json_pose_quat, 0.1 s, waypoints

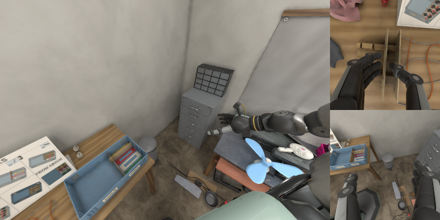R 401 -394 406, 68 38 -63, 43 -90 -8, 126, tips 0 -75 145, 23 74 147, 0 74 147, -23 74 147. L 266 758 83, 42 26 -87, 50 -86 -2, 16, tips 0 18 145, 23 -16 147, 0 -15 146, -23 -15 147. Base. Camera 132 -28 816, 73 -26 -64, -33 -94 0
{"right": {"position": [0.401, -0.394, 0.406], "rotation": [0.131, -0.882, -0.185, -0.412], "gripper": 0.126, "thumb": [0.000, -0.075, 0.145], "index": [0.023, 0.074, 0.147], "middle": [0.000, 0.074, 0.147], "ring": [-0.023, 0.074, 0.147]}, "left": {"position": [0.266, 0.758, 0.083], "rotation": [0.074, -0.934, -0.250, -0.243], "gripper": 0.016, "thumb": [0.000, 0.018, 0.145], "index": [0.023, -0.016, 0.147], "middle": [0.000, -0.015, 0.146], "ring": [-0.023, -0.015, 0.147]}, "base": [0.000, 0.000, 0.000]}

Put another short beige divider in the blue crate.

{"right": {"position": [0.400, -0.394, 0.406], "rotation": [0.131, -0.882, -0.185, -0.413]}, "left": {"position": [0.267, 0.755, 0.057], "rotation": [0.065, -0.934, -0.248, -0.250], "gripper": 0.015, "middle": [0.000, -0.016, 0.146]}, "base": [0.000, -0.001, -0.001]}
